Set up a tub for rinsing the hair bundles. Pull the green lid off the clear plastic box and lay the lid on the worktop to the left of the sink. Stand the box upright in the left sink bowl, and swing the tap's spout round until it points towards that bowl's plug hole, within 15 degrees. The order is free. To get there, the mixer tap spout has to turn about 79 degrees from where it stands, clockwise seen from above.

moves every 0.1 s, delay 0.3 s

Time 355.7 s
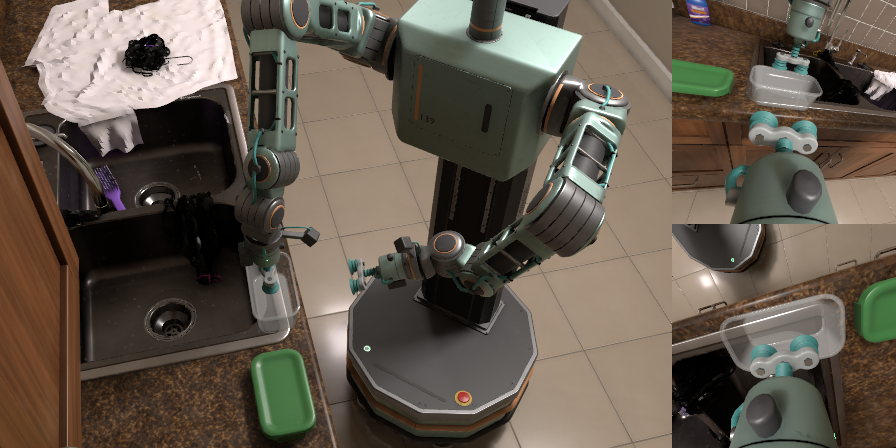C548 R466784471501600499520499402040e474677527 L507787473405531497497500600040e584711440

R500532501
R501534501500500500460
R501528501
R500519501
R500514501
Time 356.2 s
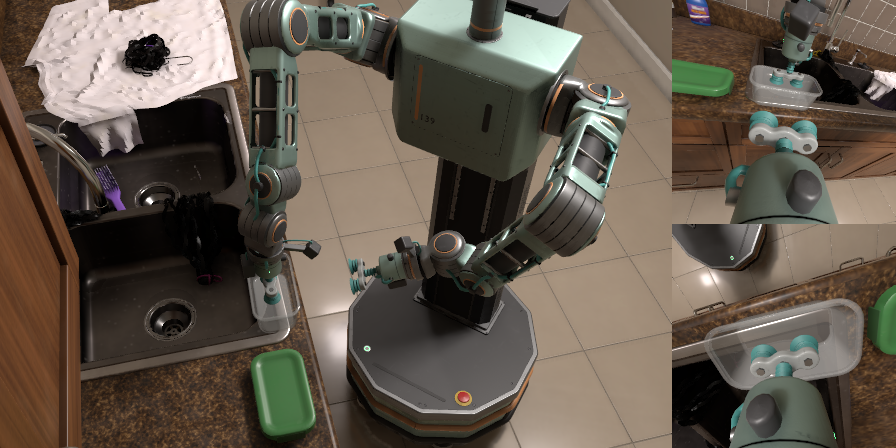C548 R466795471500600501520501402040e474682523 L507787473405531497497500600040e584711441

R501511501
hold
R500501500
hold
hold
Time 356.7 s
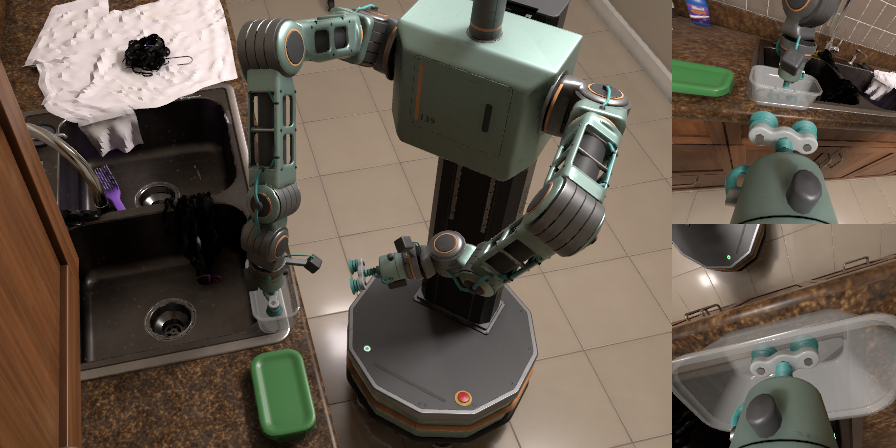C548 R467804471500600500520500402000e472689519 L507787473405531497497500600040e584711441

R496489501
R489479503
R473482508
R457490513
R449497515500499500500
